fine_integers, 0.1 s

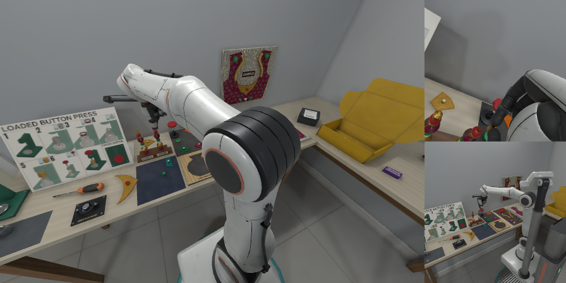R 654 97 192, 4 -1 -100, 95 -31 4, 0, tips 24 52 155, 26 79 157, 9 64 90, -15 61 80, -31 59 73. Base. Camera 16 118 595, 67 -34 -66, -45 -89 0
65405,9733,19151,25225,18213,399,0,2443,5161,15514,2607,7920,15718,937,6365,9028,-1454,6088,8033,-3102,5933,7280,0,0,0

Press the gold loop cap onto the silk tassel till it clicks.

65755,10548,18375,25236,18195,408,0,2514,5568,15313,2684,7517,15508,937,6265,9228,-1468,6029,8174,-3011,5856,7453,6,-2,1
